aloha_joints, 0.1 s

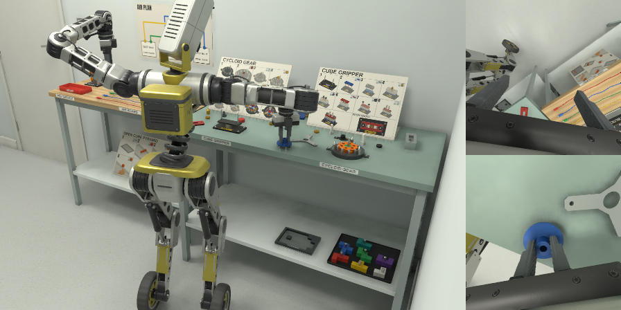R joints 82 108 -97 131 -98 77 -1, 244 -414 36, 0 0 -100, 43 -90 0, 23. L joints 22 122 -1 107 -55 102 -52, 285 425 317, 0 0 -100, 91 41 0, 110. Torso joints 399. Base. Camera -1472 -602 778, 88 22 -43, 24 -97 0
[0.386, 2.122, -0.017, 1.859, -0.952, 1.782, -0.903, 1.00, 1.439, 1.878, -1.700, 2.289, -1.712, 1.349, -0.020, 0.21, 0.399, 0.000, 0.000, 0.000]

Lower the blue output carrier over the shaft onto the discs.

[0.389, 2.121, -0.019, 1.860, -0.953, 1.782, -0.903, 1.00, 1.463, 1.899, -1.628, 2.293, -1.650, 1.426, -0.049, 0.00, 0.399, 0.000, 0.000, 0.000]
